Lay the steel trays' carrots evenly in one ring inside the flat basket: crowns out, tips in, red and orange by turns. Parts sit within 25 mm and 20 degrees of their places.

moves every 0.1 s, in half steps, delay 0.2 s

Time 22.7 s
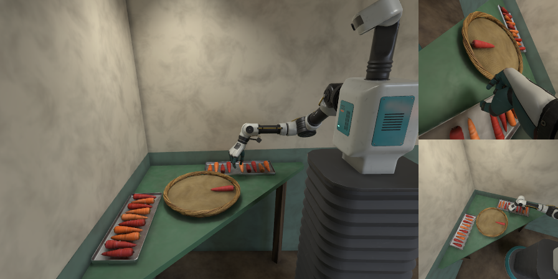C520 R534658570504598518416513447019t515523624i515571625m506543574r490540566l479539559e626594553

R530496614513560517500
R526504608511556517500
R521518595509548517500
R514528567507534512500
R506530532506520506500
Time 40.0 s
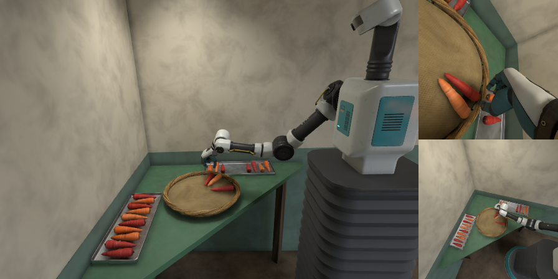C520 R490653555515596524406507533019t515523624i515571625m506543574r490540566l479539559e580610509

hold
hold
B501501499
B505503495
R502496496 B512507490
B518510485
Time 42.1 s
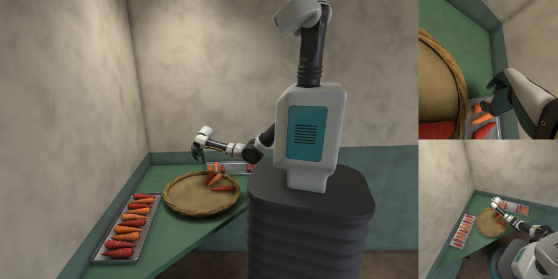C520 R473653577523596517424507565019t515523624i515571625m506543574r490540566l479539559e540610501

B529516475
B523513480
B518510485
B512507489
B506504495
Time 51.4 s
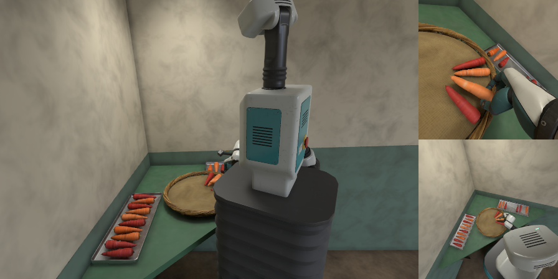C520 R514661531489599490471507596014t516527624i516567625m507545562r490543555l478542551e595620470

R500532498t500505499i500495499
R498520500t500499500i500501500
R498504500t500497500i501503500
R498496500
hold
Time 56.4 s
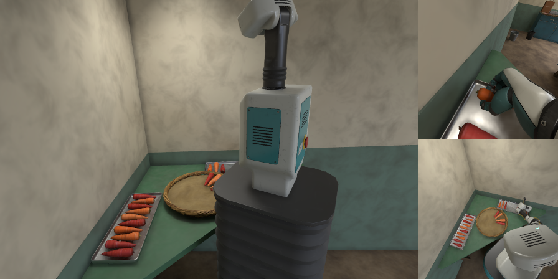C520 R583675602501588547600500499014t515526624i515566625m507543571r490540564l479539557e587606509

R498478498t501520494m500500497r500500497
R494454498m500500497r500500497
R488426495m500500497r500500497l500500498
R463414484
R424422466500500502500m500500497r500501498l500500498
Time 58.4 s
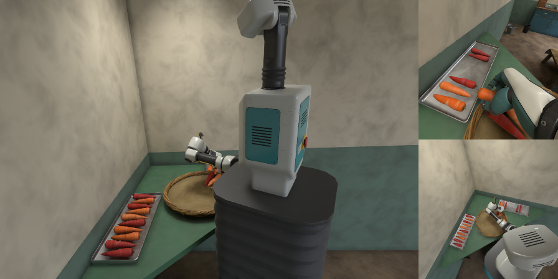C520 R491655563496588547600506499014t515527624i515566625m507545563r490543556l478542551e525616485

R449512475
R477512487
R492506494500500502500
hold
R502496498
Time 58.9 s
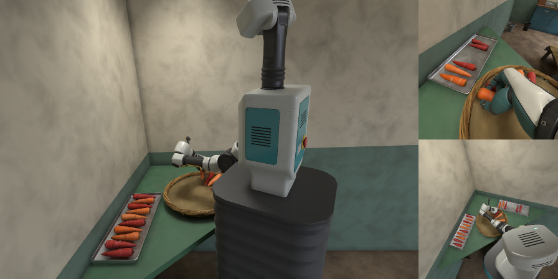C520 R479659557495588547600507499014t515527624i515566625m507545563r490543556l478542551e515611483

hold
hold
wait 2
R502496496
hold
hold
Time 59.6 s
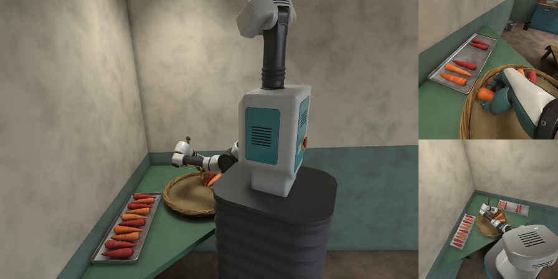C520 R479659557494588547600507499014t515527624i515566625m507545563r490543556l478542551e515611483

hold
R498506498
R496520498
R498532498
R498536498t502515496i502485496
R500528498t501505499i501495499
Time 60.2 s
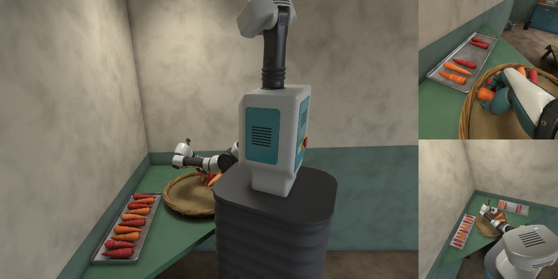C520 R478663557494588547600507499014t515527624i515566625m507545563r490543556l478542551e514611483

R502518496t500499500i500501500
R502504496t500497500i500503500
R500494498
R500490498t500498500
Ri500501500m500499502r500499502l500499501
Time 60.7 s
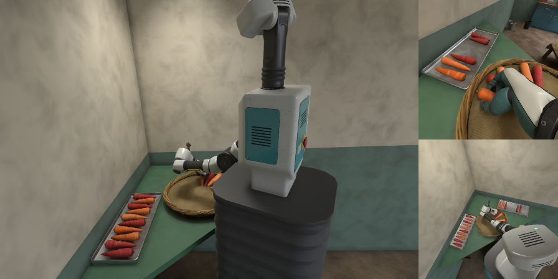C520 R478667557494588547600507499018t515524624i515569625m507545563r490543556l478542551e514610483

Ri500501500m500499506r500499504l500499503
Rr500498507l500498506
Ri500501500m499500506r500499506
R500490498m499500506l500500502
R500478498r500500502l501500502
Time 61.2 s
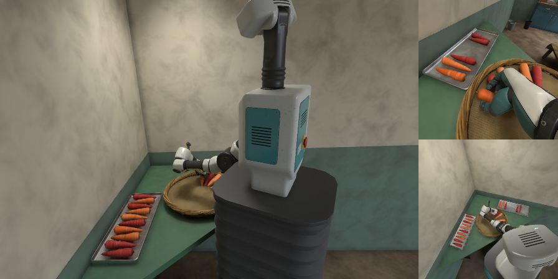C520 R478667557494588547600507499020t515523624i515571625m507544569r490540562l478539556e514610483

R512462503m500500503r500500502
R531450514m500500502r500500502
R563454529500500498500r500500502l500500502
R592470547
R609488556500502496500
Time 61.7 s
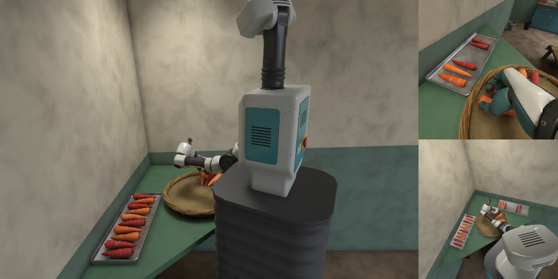C520 R484658560494588547600507499020t515523624i515571625m506543574r490540565l479539558e520614484

R615494560
R615494558500502496500
R613496558
R611496556502502496500
R613496558
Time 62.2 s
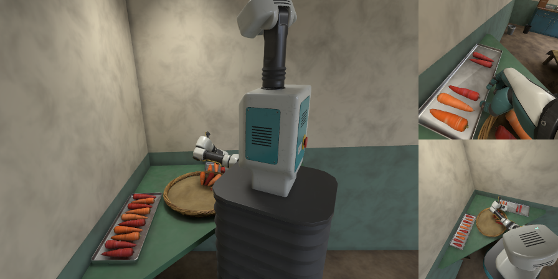C520 R513657576497589546600504498020t515523624i515571625m506543574r490540566l479539559e542618495

R615496558500500496500
R615496558
R613496556500502498500
R613496558500502498500
R603504554500502496500
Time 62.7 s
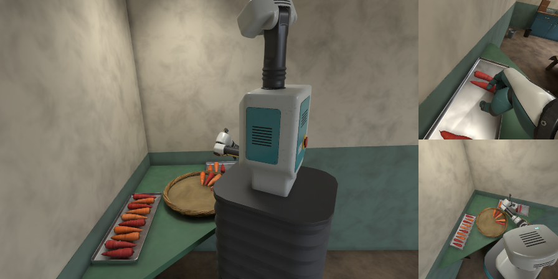C520 R543657591499588547600502497020t515523624i515571625m506543574r490540566l479539559e566614506

R590516547
R564524531
R535526516
R514520505
hold
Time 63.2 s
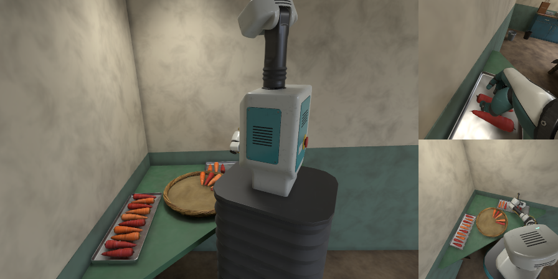C520 R563662602501588547600500497020t515523624i515571625m506543574r490540566l479539559e576608511

hold
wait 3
R498498498
hold
R496496498
hold
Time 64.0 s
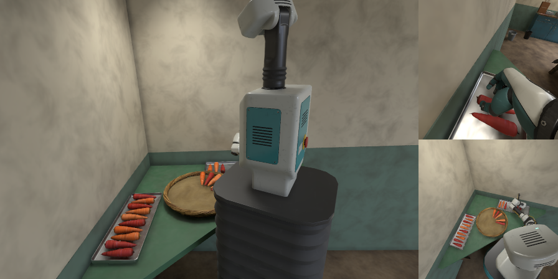C520 R563664602501588547600500497020t515523624i515571625m506543574r490540566l479539559e575608511

hold
hold
R500512498
R502530498
R500540498
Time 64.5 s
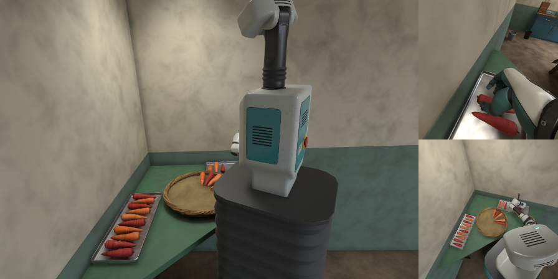C520 R563664602501588547600500497020t515523624i515571625m506543574r490540566l479539559e574609511

R500540498
R500532498
R500520498t500504500i500495500
R498508498
R500502498t500504500i500495500
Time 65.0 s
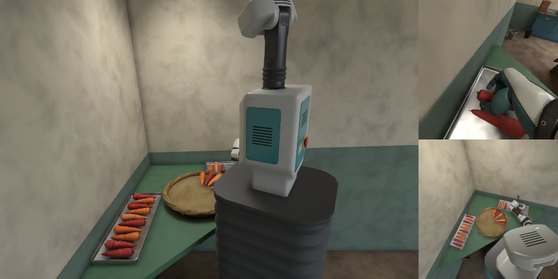C520 R563674603501588547600500496020t515523624i515571625m506543574r490540566l479539559e568611510

Rt499500500i500499500
Rt500507498i501492498m500500499r500500499
Rt501515496i502485495m500500497r500500497l500500497
Rt502520495i503480494l501500497
Rm500500497r500500497
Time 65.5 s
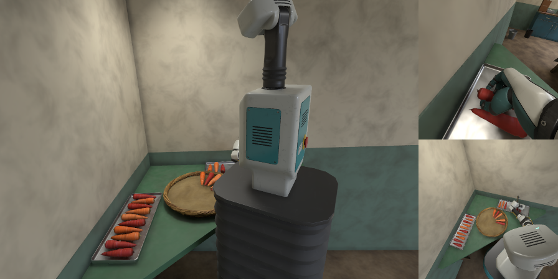C520 R563675603501588547600500497015t515526624i515567625m506543574r490540566l479539559e568611510

R500490498m500500497r500500497l501501498
R500480498t501519494m500500497l500500498
R498458498m500500497r500500497l500500498
R492432494m500500497r500500497l500500498
R467418482500496500500
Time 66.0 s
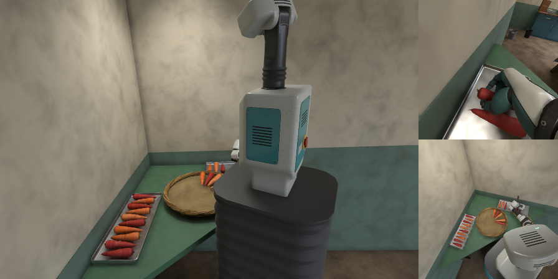C520 R563673603501588547600500496013t515527624i515566625m506544569r490540561l479540555e570610510

R434420466500492500500m500500497r500501497l500501498
R404440451500490500500
R389462444500490498500
R381482442500490498500t502518495m500501498r499501499l500501499
R379492441500488500500
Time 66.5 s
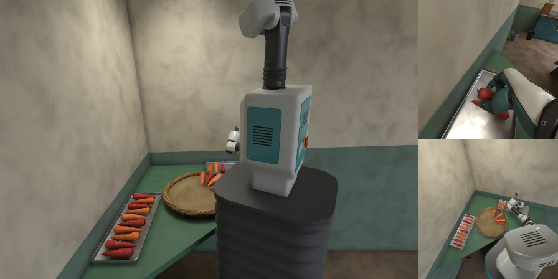C520 R548656595499588547600500502013t515527624i515566625m506544565r491541557l479541552e570613507

R381498442500488500500
R383498440500488500500r500501499
R383498440500488500500
R383496440500488500500
R383498442500488500500
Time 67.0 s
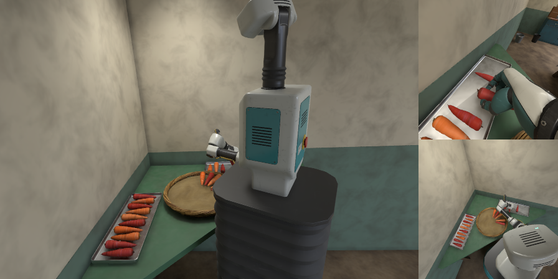C520 R518655580495588547599499512014t515527624i515566625m506545563r490542556l478542551e546619494

R383498442500488500500
R383498440500488502500
R383496440500488502500
R391498444500488500500
R401502449502490500500
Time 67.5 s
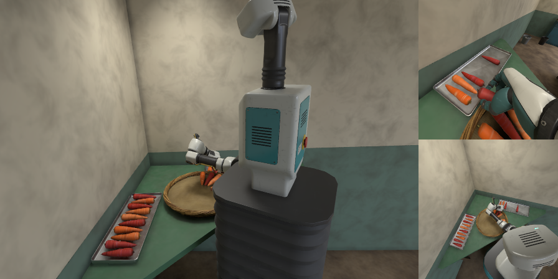C520 R485656564490589545597499523014t515527624i515566625m506545563r490542556l478542551e524616483

R426508460500492502500
R453512473500494502500
R479510487
hold
hold
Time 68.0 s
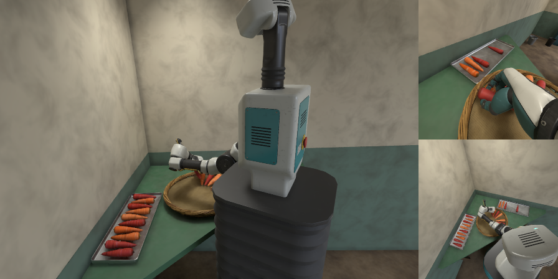C520 R468658555487588545596499529014t515527624i515566625m506545563r490542556l478542551e512611478

hold
R500498496
R500500496
R496510496
R492520496
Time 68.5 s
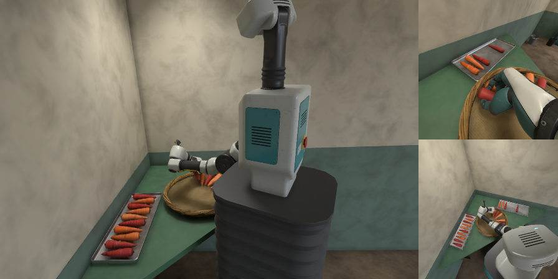C520 R467659555486588545596500529014t515527624i515566625m506545563r490542556l478542551e512611478

R492530496
R496530496
R500524496
R502516498
R504508498
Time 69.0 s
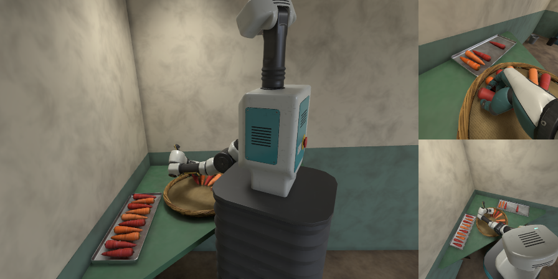C520 R466666555487588545596500529014t515527624i515566625m506545563r490542556l478542551e510609479

R506504500
R508500500
R508498500t502514496i502486496
Rt501505499i501495499
Rt500499500i500501500
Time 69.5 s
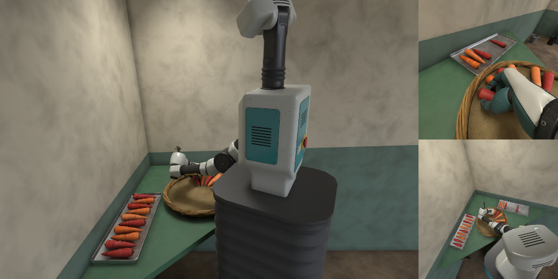C520 R467668555486588545596500529014t516527624i515567625m506545563r490542556l478542551e511610479

Rt500497500i500503500
Ri500503500
Rt500498500
Rm500499502r500499502l500499501
R500494496m500499505r500500503l501498502
